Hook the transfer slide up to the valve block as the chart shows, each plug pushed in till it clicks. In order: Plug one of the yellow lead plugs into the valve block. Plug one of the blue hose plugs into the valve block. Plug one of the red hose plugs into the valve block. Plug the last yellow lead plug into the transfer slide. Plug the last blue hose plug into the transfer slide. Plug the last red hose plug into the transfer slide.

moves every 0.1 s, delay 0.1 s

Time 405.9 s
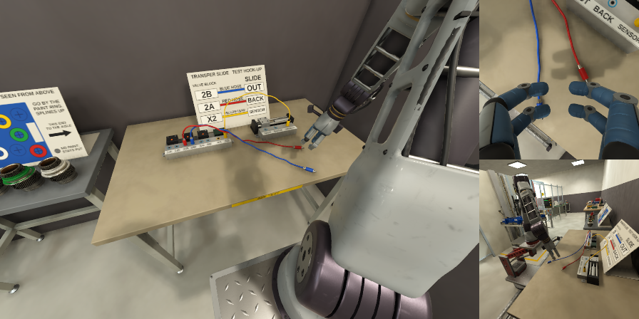C546 R571608375473595513554504584026t519479630i518521631m482521631r482479631e561479306 E483546

R498512470495492485500
R498519474495492487500
R498523481495493490500
R499523491496495493500
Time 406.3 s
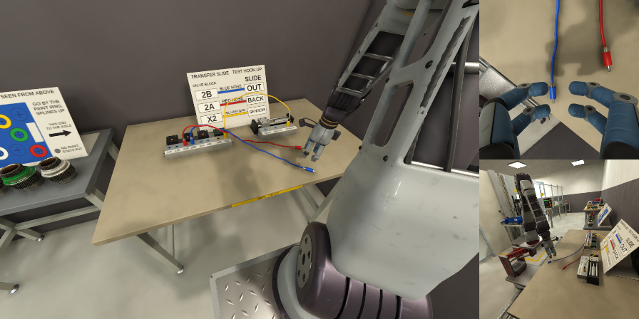C546 R571613363493600505544499590026t519479630i518521631m482521631r482479631e555477303 E483546

R500517497497497496500
R499508499
hold
R500500500
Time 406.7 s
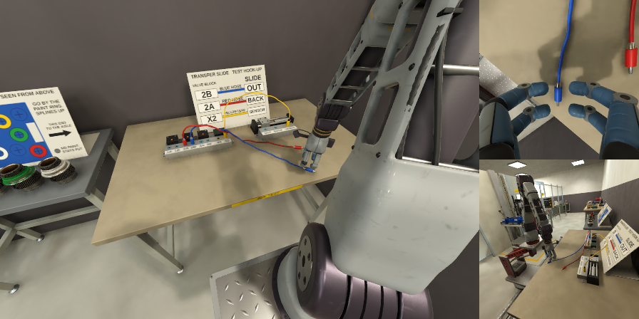C546 R571620360500600500539500592026t519479630i518521631m482521631r482479631e555479308 E483546

hold
R499506501500501500500
R495517501500503500500
R494525501500503500500
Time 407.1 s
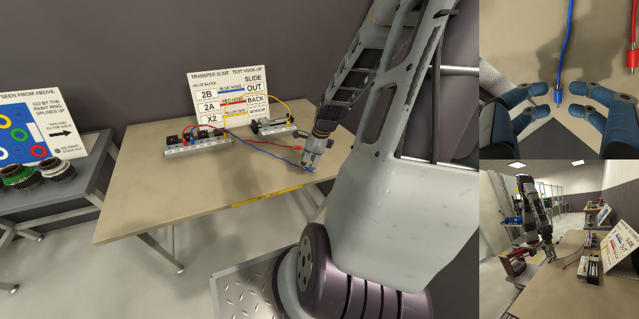C546 R570622360500600500541500591026t519479630i518521631m482521631r482479631e555480309 E483546

R497525501500503500500
R499520501
R499515501
R499510500
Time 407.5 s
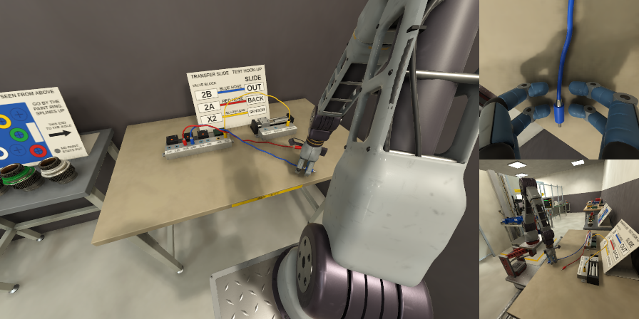C546 R569632360500600500544500590026t519479630i518521631m482521631r482479631e556485317 E483546

hold
Rt500500501
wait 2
Rt500502501i500497501m500497501r500502501
Rt500504501i500496501m500496501r500504501
hold
Rt500503501i500496501m500496501r500504501
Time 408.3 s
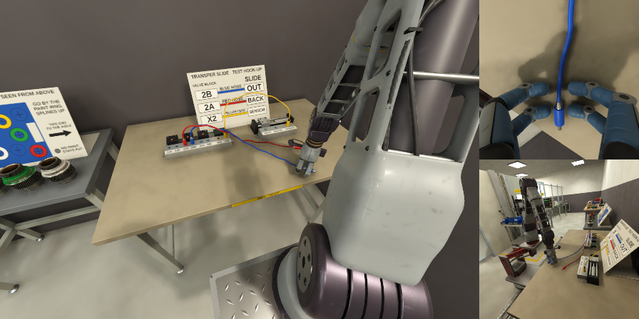C546 R569633361500600500544500590022t519481630i518519630m482519630r482481630e557486318 E483546

Rt500502501i500496501m500496501r500504501
Rt500502501i500496501m500496501r500504501
Rt500503501i500496501m500496501r500504501
Rt500503501i500496501m500501501r500499501
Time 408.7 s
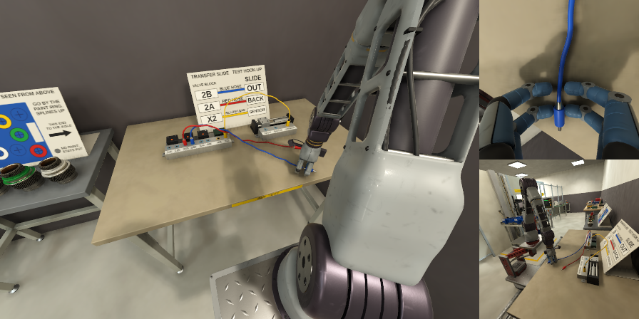C546 R569633361500600500544500590014t519484630i518514630m482515630r482485630e556486318 E483546

Rt500503501i500496501
Rt500503501i500496501
Rt500503501i500496501
Rt500503501i500496501
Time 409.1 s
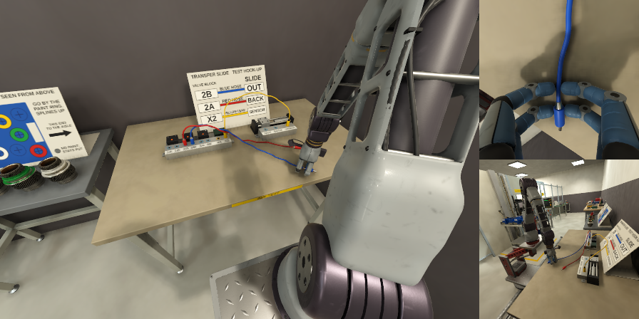C546 R569633361500600500544500590006t519488630i518510630m482514630r482485630e556486318 E483546

Rt500503501i500496501
Rt500503501i500495501
Rt500503501
Rt500503498i500494497m500494498r500506498
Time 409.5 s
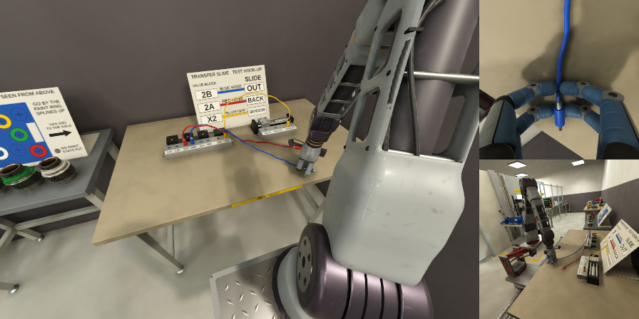C546 R569632361500600501544500590003t519490630i518509630m482515630r482485630e557486318 E483546

Rt500511492i500481487m500480489r500519489
Rt500519485i500471475m500470477r500529478
R500505499t500521483i500469472m500469474r500531475
Rt500520484i500470473m500471476r500531476
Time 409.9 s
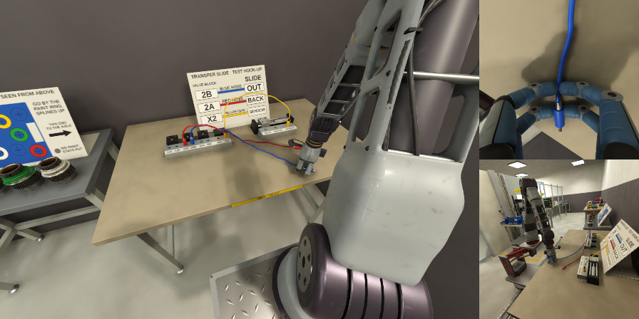C546 R569633361500600500544500590001t519491629i518508629m482512629r482486629e557486318 E483546

Rt500519486i500470475m500472478r500530478
Rm500472479
hold
R500497499500500500500
R500485499501501500500
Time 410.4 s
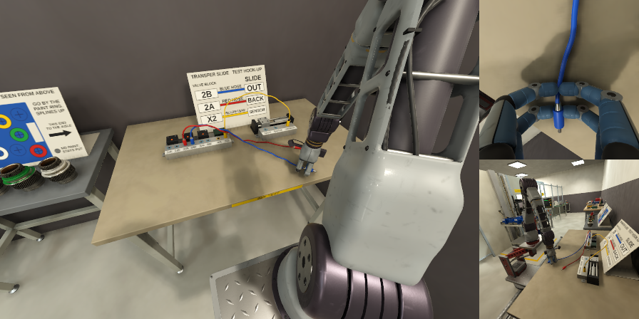C546 R569633361500600500544500590000t519492628i518507628m482511627r482486628e557486318 E483546

R499471502503503502500
R497461508504506507500t500520485r500531477
R493463515505507512500
R489471521505506515500
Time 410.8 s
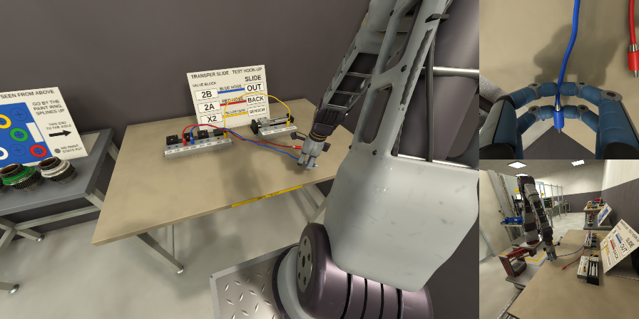C546 R568622362495600504548499588000t519492628i518507629m482511627r482486628e555480309 E483546

R487480525504505516500i500469474
R488486525504505517500
R488490523505505518500
R489492521506504518500
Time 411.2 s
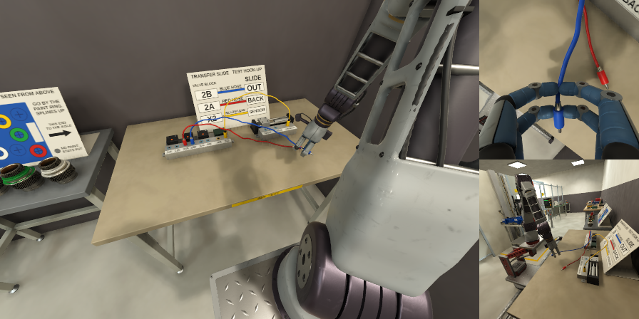C546 R562612372474596512555505583000t519493628i518507629m482511627r482486628e558479307 E483546

R490494520506504517500
R491495518506505517500
R492495518507505517500
R492496517508505517500i500469473
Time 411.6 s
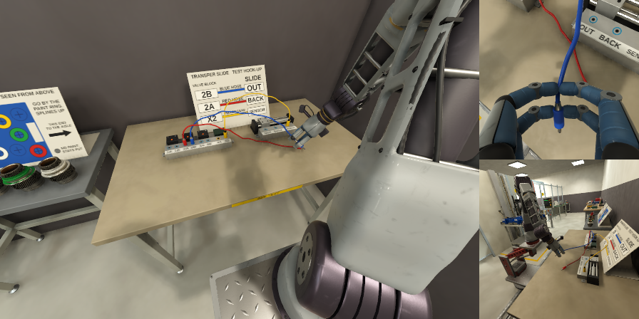C546 R557608381452585522559512580000t519493628i518507629m482511627r482486628e563482311 E483546

R491497517509505516500
R491497517509505516500
R492497517509505516500
R492498516510506515500
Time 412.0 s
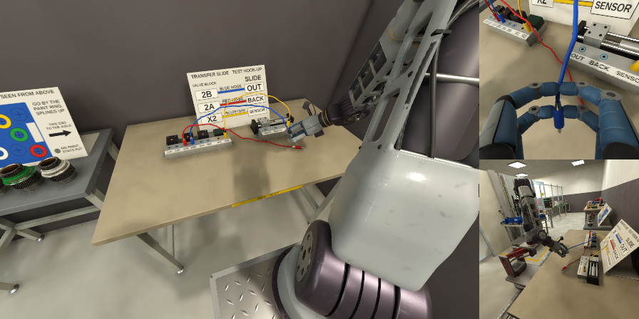C546 R553606389436568536561517577000t519493628i518507629m482511627r482486628e568487315 E483546

R491498517511507514500
R491498517511508513500
R491498518512508512500
R489498518513508511500
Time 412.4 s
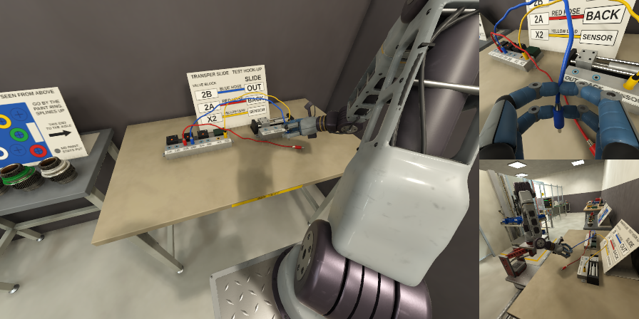C546 R549604396429550550565518574000t519493628i518507629m482511627r482487628e572493321 E483546

R488498520513509510500t499518486
R487498521514510508500
R486499522514510506500
R484500524515510504500m500471478
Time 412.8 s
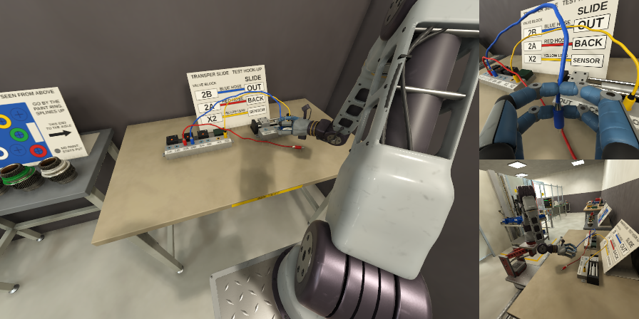C546 R544602406431526568572514568000t519493628i518507629m482511627r482487628e571499328 E483546

R482501527515509502500
R480504528514508501500
R481505526511506500500t500519485
R484506521
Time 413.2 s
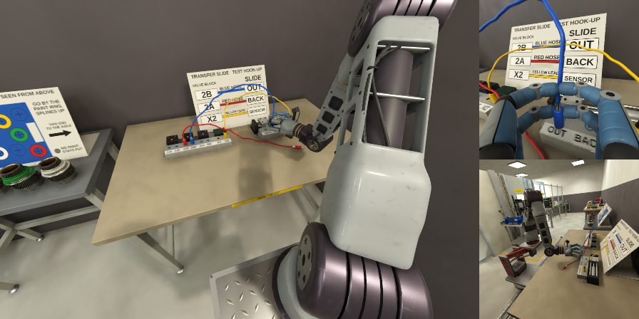C546 R537602418440508580580503559000t519493628i518507629m482511627r482487628e565508338 E483546

R490504514502500500500
R495502506i500469472
R499500501r500531477
hold
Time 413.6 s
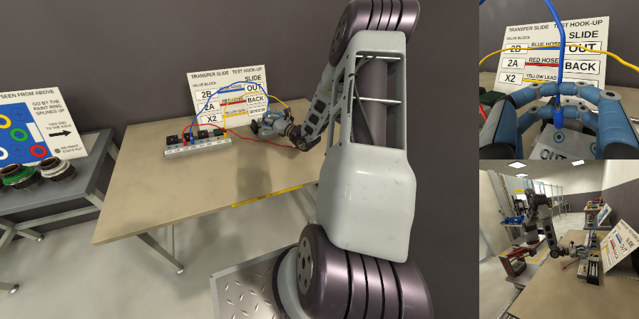C546 R532604425442504581581500558000t519493628i518507630m482511627r482487628e561512342 E483546

hold
hold
R500503500501500502500
R500507500501500503500
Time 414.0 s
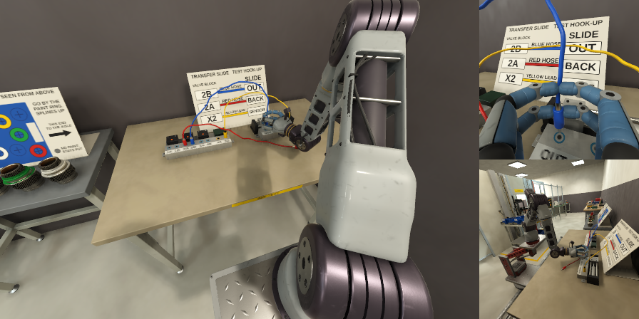C546 R532604425442503581581500558000t519493628i518507630m482511627r482487628e561512342 E483546

R500509501501500503500
R500507501502500502500
R499508501
R499506500501500501500
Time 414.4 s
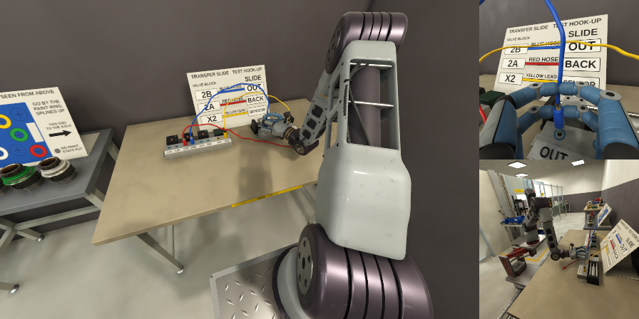C546 R532608425442500581581502558000t519493628i518507630m482511627r482487628e561517345 E483546

R500505500
R500505500
R500504500
R500504500
